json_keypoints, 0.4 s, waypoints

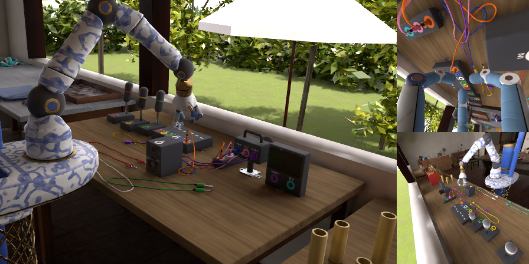R 569 -79 942, 33 29 -90, -67 74 0, 28, tips 0 -23 132, 19 11 132, -19 11 133. Base. Camera -421 -1157 1376, 67 68 -31, 72 -69 5
{"arm": {"points": [528.8, -114.0, 1049.6, 584.8, -97.0, 942.1, 552.4, -60.9, 941.8], "thumb": [0.0, -22.6, 132.4], "index": [19.3, 10.8, 132.3], "middle": [-19.1, 10.8, 132.7]}, "base": [0.0, 0.0, 0.000]}

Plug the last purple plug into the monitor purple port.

{"arm": {"points": [558.7, -14.2, 1039.8, 573.9, 10.4, 920.9, 555.5, 52.2, 937.1], "thumb": [0.0, -22.1, 132.4], "index": [19.4, 10.8, 132.2], "middle": [-19.3, 10.8, 132.6]}, "base": [0.0, 0.2, 0.000]}
